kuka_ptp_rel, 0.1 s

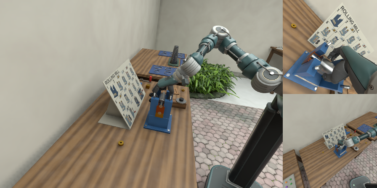R joints 49 129 -67 122 65 -66 80, 237 -591 933, -13 -4 -99, 33 -94 0, 51, tips 14 14 124, 23 80 125, 6 80 126, -10 42 59, -22 41 53. Torso joints 604. Base. Camera 944 -334 1362, -76 -42 -49, -52 85 8

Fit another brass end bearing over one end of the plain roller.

PTP_REL {A1 0.03, A2 0.66, A3 1.76, A4 -0.29, A5 1.74, A6 -0.93, A7 -1.47}
GRIP(49.0)
SET_index({index_x 0.0, index_y -1.4, index_z 0.0})
SET_little({little_x -1.1, little_y 1.0, little_z -0.3})
